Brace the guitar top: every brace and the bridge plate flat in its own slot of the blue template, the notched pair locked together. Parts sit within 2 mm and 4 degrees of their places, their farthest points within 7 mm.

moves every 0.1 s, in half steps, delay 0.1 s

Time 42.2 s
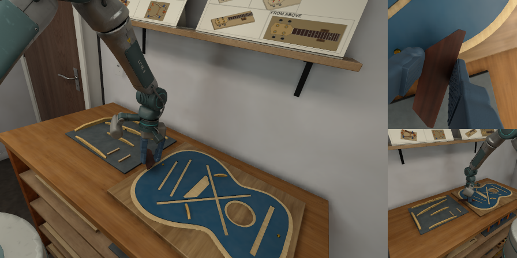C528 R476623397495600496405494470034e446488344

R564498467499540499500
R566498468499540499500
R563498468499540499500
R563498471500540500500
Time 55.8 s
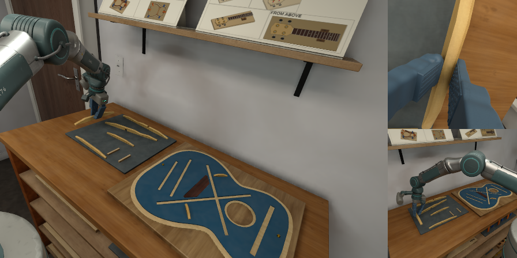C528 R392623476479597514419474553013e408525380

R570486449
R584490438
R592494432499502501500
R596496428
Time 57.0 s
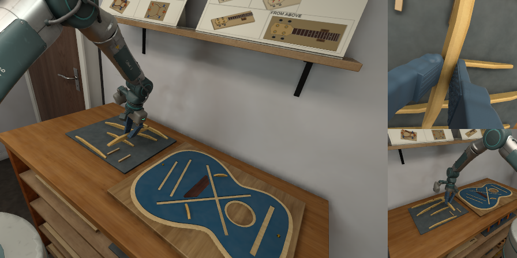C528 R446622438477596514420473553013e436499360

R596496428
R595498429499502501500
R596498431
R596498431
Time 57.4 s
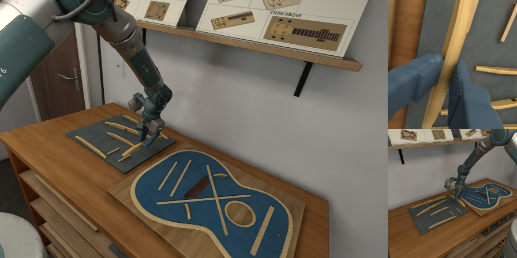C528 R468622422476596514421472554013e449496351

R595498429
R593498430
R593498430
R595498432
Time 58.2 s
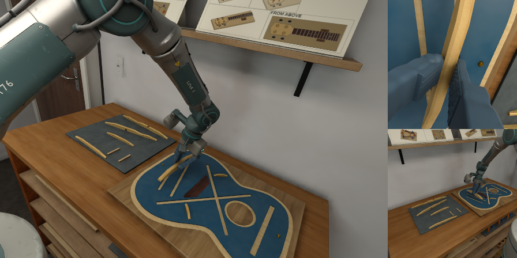C528 R505622396475596514421472554013e467497339

R592498432
R592498432499502499500
R592498432
R592498432
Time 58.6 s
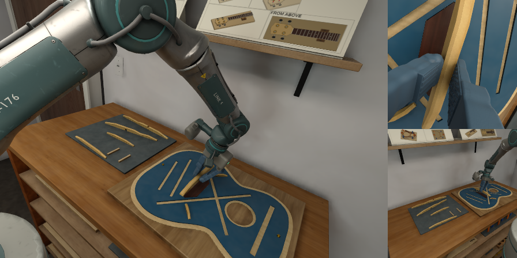C528 R527622381475596514421472555013e479502330

R592498432
R593498433499500501500
R593498433
R593498433
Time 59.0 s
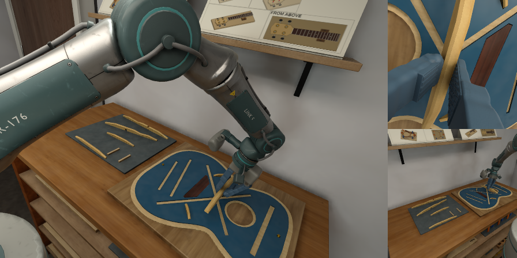C528 R546622367474596513422471555013e490510323

R592498432
R585500436
R576502443
R562504453
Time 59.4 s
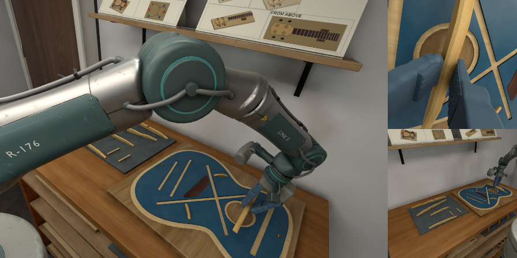C528 R564622354474596513422471555013e499521316

R553508461
R537514470
R524518479
R509516489
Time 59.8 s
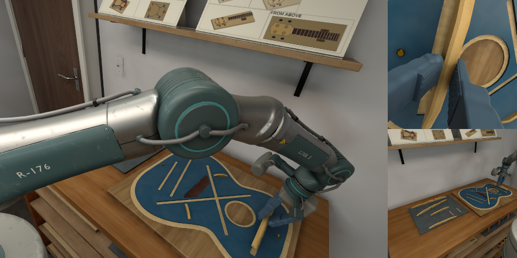C528 R573625348474596513422472555013e504531313

R502510496
R497504500
R497500500
hold
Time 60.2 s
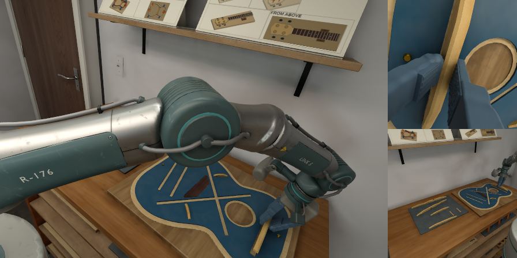C528 R574627347475596513421472555013e504532313

hold
R497496500500502500500
hold
hold
R493502498
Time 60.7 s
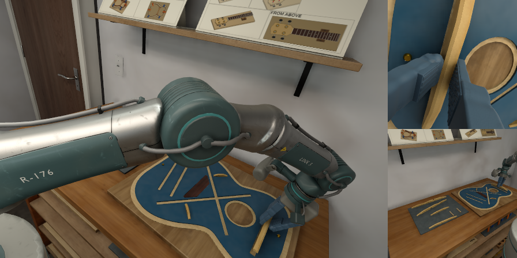C528 R574627347475596513422472556013e504532313

R492508497
R493508498
R494504500
hold
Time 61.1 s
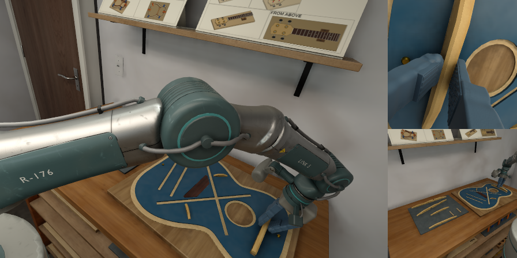C528 R573629347475596513422472556013e504532313

hold
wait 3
R494498500
R493498501
R493496501
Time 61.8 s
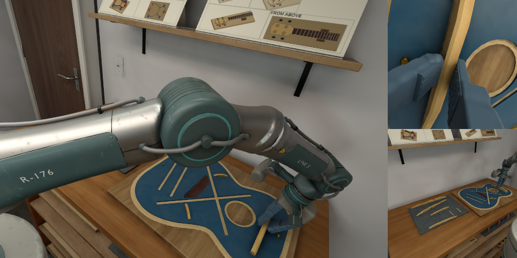C528 R573629347475596513422472556013e504532313

hold
hold
hold
R497498500
R497500500
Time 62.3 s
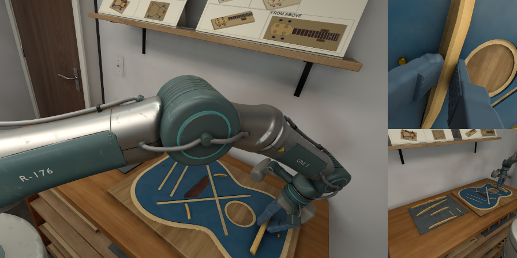C528 R573629348475596513422472556013e504532313

R499500501500498500500
R499500501500498503500
R499500501501498501500
R497502500504500499500
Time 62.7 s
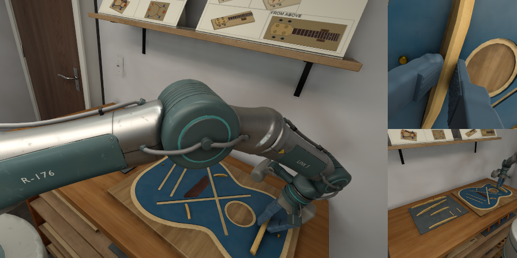C528 R573630348474596513422471555013e505534313

R497502500504500496500
R496504498504500496500
hold
hold
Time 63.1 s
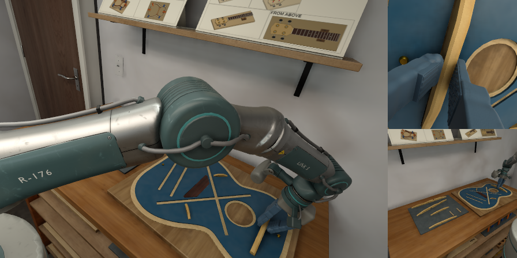C528 R573630348476596516421471555013e504532313

hold
hold
R494496500500500500506
hold
hold
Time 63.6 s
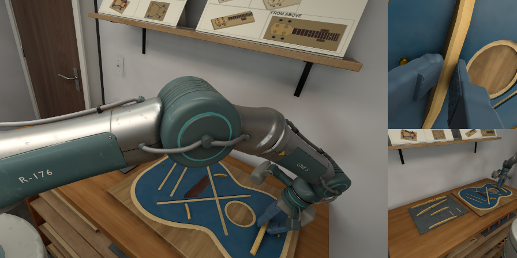C528 R573631348476596516421471555013e504532313

hold
hold
R499498499
hold
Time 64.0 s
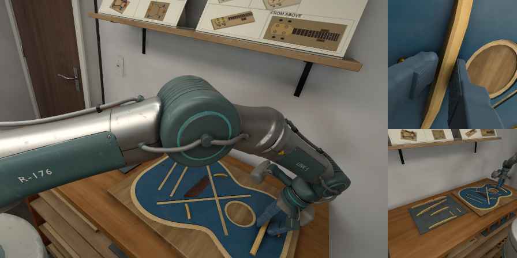C528 R573631348476596516421471554019e504532313

hold
hold
R497484500
R494472502
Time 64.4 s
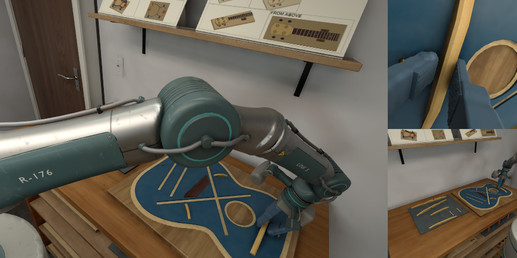C528 R573631348476596516421471554019e504532313

R484466515501504499500
R470470529500510500500
R456474547500516500500
R443482562500520500500
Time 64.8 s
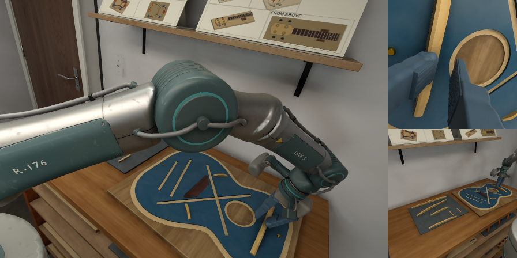C528 R569625353477596517425471559019e501524315

R432490574501524501500
R426492582501526501500
R424494586501528501500
R424494586500528500500
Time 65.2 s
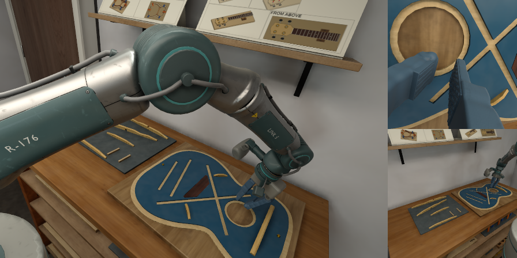C528 R557624367479596521435470570019e495516320

R423496585500528500500
R424496586503528500500
R424496586503526500500
R424496586503526500500
